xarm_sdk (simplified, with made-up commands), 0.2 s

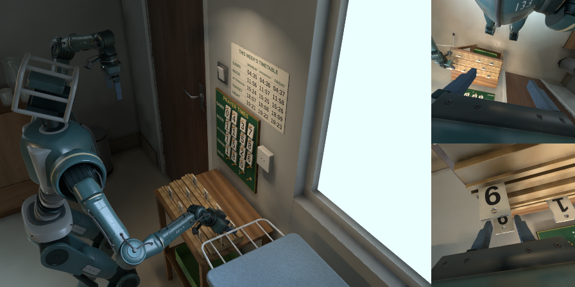R 554 -396 754, 71 -2 -70, 4 100 0, 48. L 285 47 1265, 0 0 -100, 0 100 0, 110. Camera -58 -1370 1930, 41 73 -55, 86 -50 -2
right.set_servo_cartesian([554.2, -395.6, 753.6, 179.7, 45.5, 177.8])
right.set_gripper_position(370)
left.set_servo_cartesian([284.6, 46.5, 1265.4, -179.9, 0.1, 180.0])
left.set_gripper_position(850)

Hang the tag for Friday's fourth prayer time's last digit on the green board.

right.set_servo_cartesian([554.2, -395.8, 753.7, 179.7, 45.5, 177.8])
right.set_gripper_position(231)
